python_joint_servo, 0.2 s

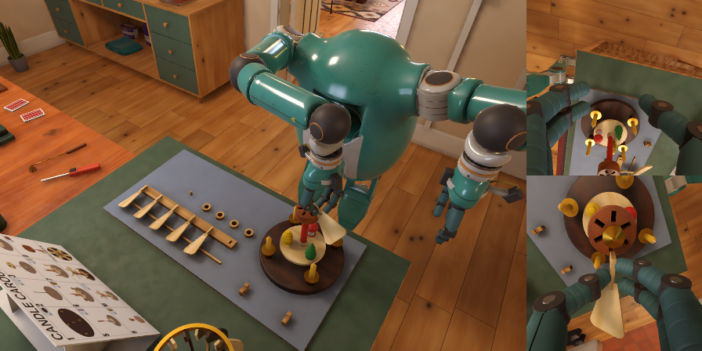R joints 116 14 -71 61 102 -97 -85, 455 129 256, -5 1 -100, -92 39 5, 3, tips 0 -11 146, 12 8 146, -12 10 147. L joints 92 96 -57 110 -69 102 49, 392 366 306, 0 0 -100, 99 17 0, 50, tips 0 34 145, 12 -33 147, -12 -33 147. Torso joints 467. Base. Camera 946 321 850, -59 -41 -69, -58 81 0
right.servo_j([2.022, 0.242, -1.237, 1.057, 1.787, -1.691, -1.476])
right.gripper.move(0.003)
right.move_thumb(0.000, -0.011, 0.146)
right.move_index(0.012, 0.008, 0.146)
right.move_middle(-0.012, 0.010, 0.147)
left.servo_j([1.610, 1.674, -1.003, 1.915, -1.212, 1.781, 0.860])
left.gripper.move(0.050)
left.move_thumb(0.000, 0.034, 0.145)
left.move_index(0.012, -0.033, 0.147)
left.move_middle(-0.012, -0.033, 0.147)
torso.move(0.467)
base.move(0.000, 0.000, 0.000)

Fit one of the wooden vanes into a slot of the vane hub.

right.servo_j([1.993, 0.279, -1.240, 1.125, 1.788, -1.654, -1.471])
right.gripper.move(0.000)
right.move_thumb(0.000, 0.000, 0.141)
right.move_index(0.012, 0.001, 0.143)
right.move_middle(-0.012, 0.000, 0.143)
left.servo_j([1.609, 1.676, -1.003, 1.915, -1.212, 1.781, 0.858])
